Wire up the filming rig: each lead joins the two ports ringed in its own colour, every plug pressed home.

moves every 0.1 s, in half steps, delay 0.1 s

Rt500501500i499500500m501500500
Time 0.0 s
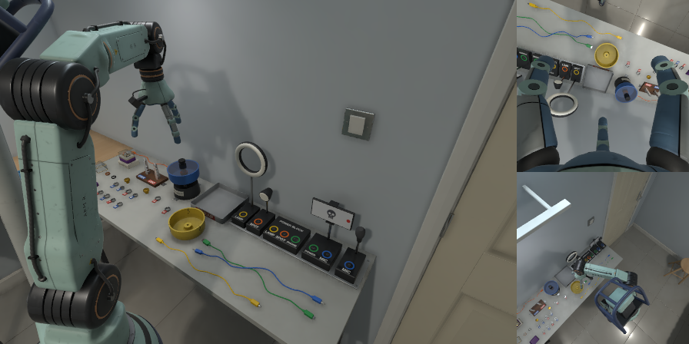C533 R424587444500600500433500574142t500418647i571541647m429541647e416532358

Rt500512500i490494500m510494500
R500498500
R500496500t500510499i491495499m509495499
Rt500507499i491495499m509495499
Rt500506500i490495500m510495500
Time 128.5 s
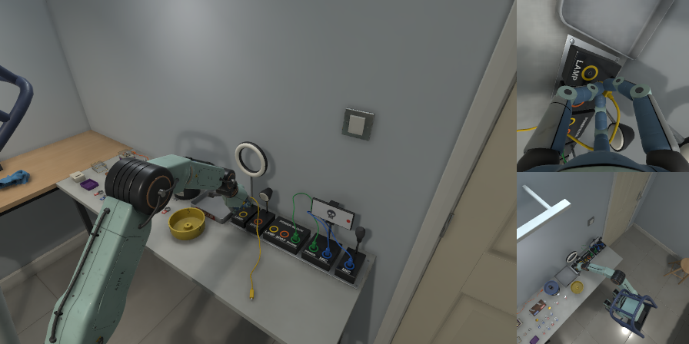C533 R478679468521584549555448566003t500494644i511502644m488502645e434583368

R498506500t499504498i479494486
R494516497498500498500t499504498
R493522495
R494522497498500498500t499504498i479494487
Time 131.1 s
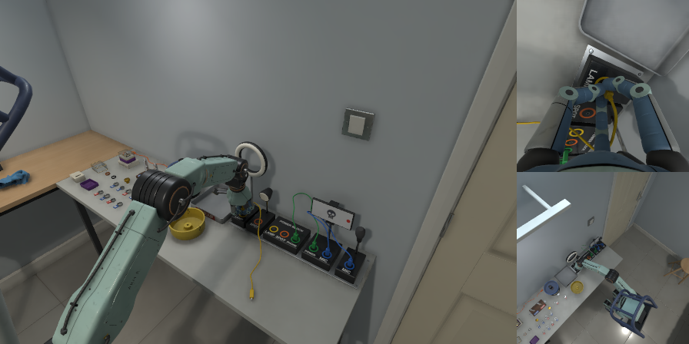C533 R477687467505597522561480577002t500497643i512501644m488504645e440597379

R498522502
R498518502
R498518502
R498516502
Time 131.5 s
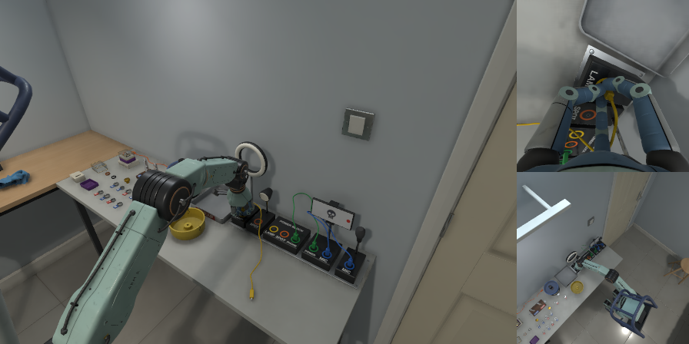C533 R477689467505597522561480577002t500497643i511501644m488504644e440598380

R498508502
R498500504t500507496i483494490m518492490
R500498504t500501498i488497494m513495493
R498496504t500490502i499503500m502502499
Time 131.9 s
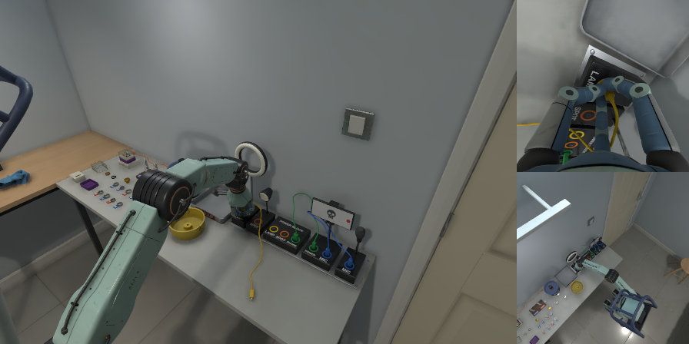C533 R477689467504598521561480577001t500497643i511500644m488504645e440598380

R498494502t500483503i507508502m494507501
R498492502502500500500t500485504i508509503m494508502
R500488502511500493500t500491502i508510502m494507502
R500484500520500486500i503506501m497503501
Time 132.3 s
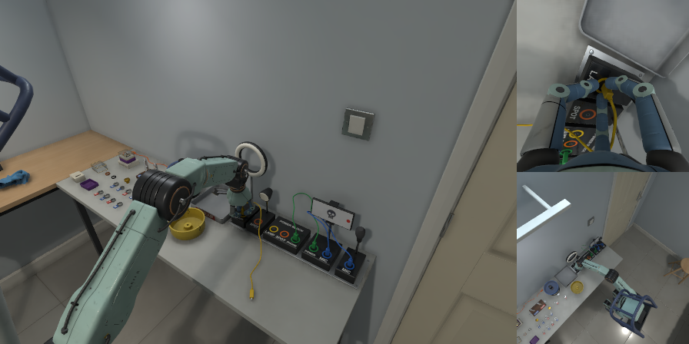C533 R477688468504597522561480577019t500482646i516506646m484508646e440597379

R498480498526500483500i500502500
R498482496526500481500m500499500
R498484498524502481500
R498484498522500484500
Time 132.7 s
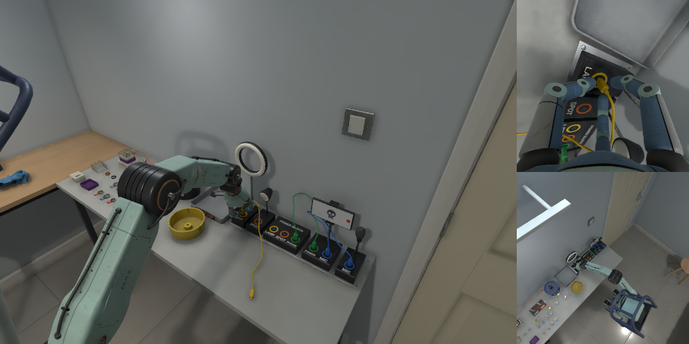C533 R478684468518590540556457571027t500479646i519511647m481511647e435586371

R498490500515500492500m501500500
hold
hold
hold
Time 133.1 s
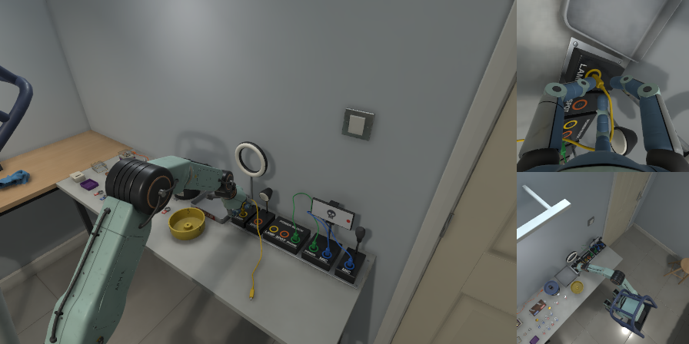C533 R477682468523585548554448566026t500479646i519510646m482510647e434584369

R488494484t500498500i501501500m499501500
R474488467498498500500
R460480447488492499500
R453472434476486497500
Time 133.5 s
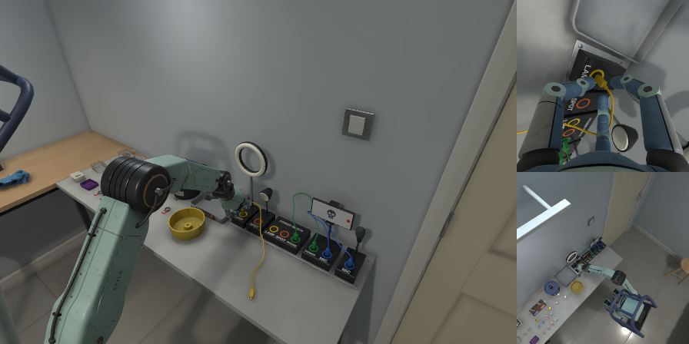C533 R475680465522585548553448567028t500478646i519511646m481511647e432581366

R462460427466478496500
R481452423456474495500
R509454425450476496500
R530462431448480496500
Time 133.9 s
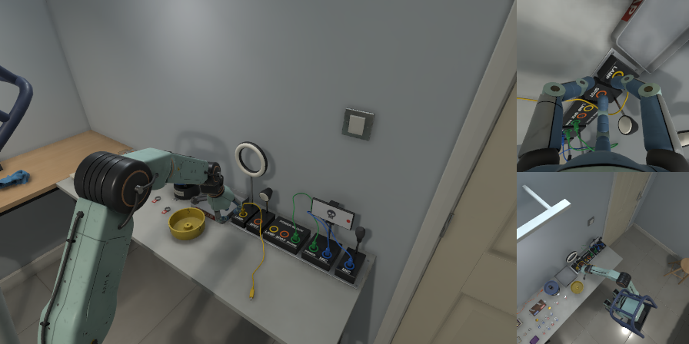C533 R467672449520593530541464584029t500477646i520511647m481511647e428573358

R542474434446482500500
R544486433443484506500
R546496433443488509500
R546500431442490513500
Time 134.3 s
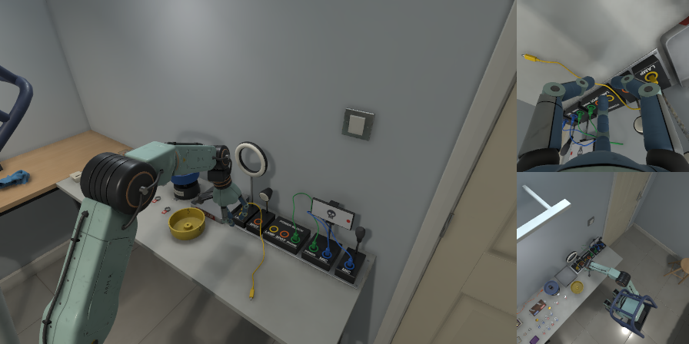C533 R474666433517598496528499596029t500477646i520511647m481511647e431576360

R546506431442492517500
R546514431443496522500
R548528431445500526500
R546542435448504528500
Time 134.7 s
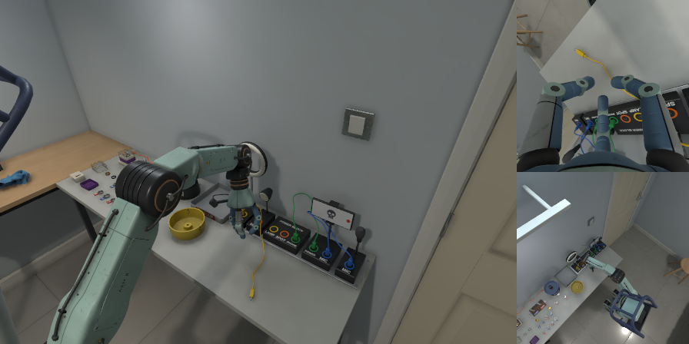C533 R484667417506590456519542589029t500477646i520511647m481511647e440587370

R535554444459504523500
R524560452472504517500
R512552465485502508500
R504538482
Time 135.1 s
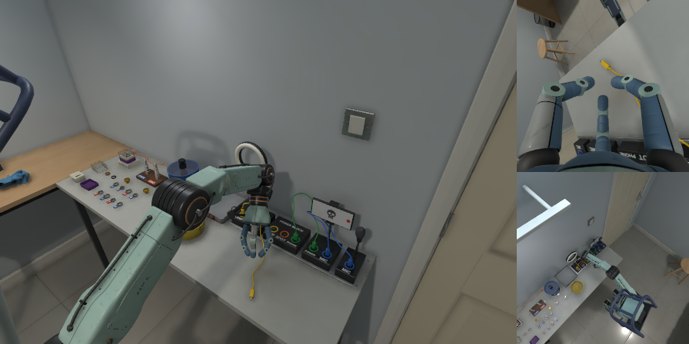C533 R492679402489571431511570571029t500477646i520511647m481511647e452605378

R499520492498500500500
hold
hold
hold
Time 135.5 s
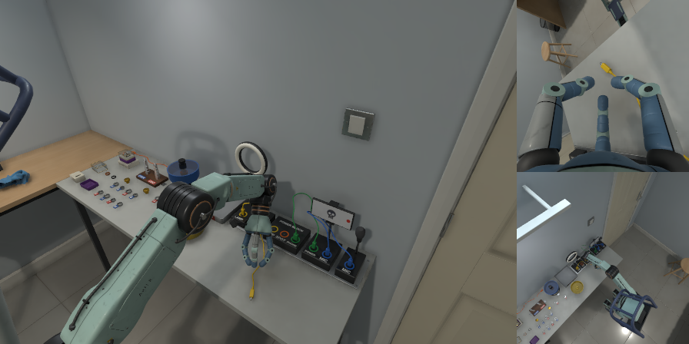C533 R492682401489570430511571570029t500477646i520511647m481511647e452606378

R498506484498500500500
R494516467496498502500
R489526454492498501500
R490534450490496501500
